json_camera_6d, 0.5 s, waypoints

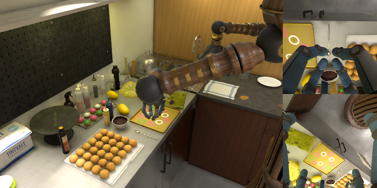R 463 -157 1565, 0 86 51, -56 42 -71, 195, tips 0 -110 179, 109 0 179, 0 109 179, -109 0 179. L 67 134 1446, -6 84 54, 27 53 -80, 22, tips 0 21 179, 20 0 179, 0 -21 179, -21 0 179. Base. Camera 1035, 0 -86 -51
{"right": {"position": [0.463, -0.157, 1.565], "rotation": [0.827, 0.282, -0.486, -0.562, 0.422, -0.712], "gripper": 0.195, "thumb": [0.000, -0.110, 0.179], "index": [0.109, 0.000, 0.179], "middle": [0.000, 0.109, 0.179], "ring": [-0.109, 0.000, 0.179]}, "left": {"position": [0.067, 0.134, 1.446], "rotation": [0.962, -0.092, 0.257, 0.266, 0.534, -0.802], "gripper": 0.022, "thumb": [0.000, 0.021, 0.179], "index": [0.020, 0.000, 0.179], "middle": [0.000, -0.021, 0.179], "ring": [-0.021, 0.000, 0.179]}, "base": [0.000, 0.000, 0.000]}

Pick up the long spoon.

{"right": {"position": [0.464, -0.055, 1.625], "rotation": [0.827, 0.282, -0.486, -0.562, 0.422, -0.712], "gripper": 0.195, "thumb": [0.000, -0.110, 0.179], "index": [0.109, 0.000, 0.179], "middle": [0.000, 0.109, 0.179], "ring": [-0.109, 0.000, 0.179]}, "left": {"position": [0.068, 0.236, 1.506], "rotation": [0.962, -0.092, 0.258, 0.266, 0.534, -0.802], "gripper": 0.022, "thumb": [0.000, 0.021, 0.178], "index": [0.021, 0.000, 0.179], "middle": [0.000, -0.021, 0.179], "ring": [-0.021, 0.000, 0.179]}, "base": [0.000, 0.000, 0.000]}
